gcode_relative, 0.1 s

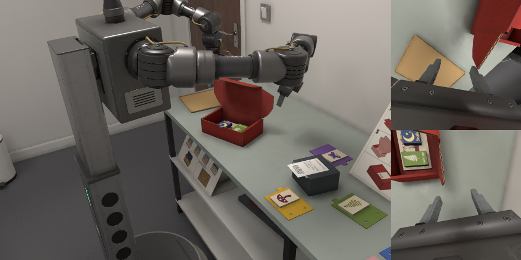R 649 -126 182, 11 47 -88, 89 36 30, 66. L 543 238 165, 0 0 -100, -95 -32 0, 66. Base. Camera -273 -1158 809, 39 78 -48, 87 -48 -8

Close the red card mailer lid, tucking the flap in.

T1 G91 G1 X2.8 Y3.9 Z-3.9 A-5.6 B1.8 C-1.6 S65.6
T2 G91 G1 X0.5 Y0.1 Z0.2
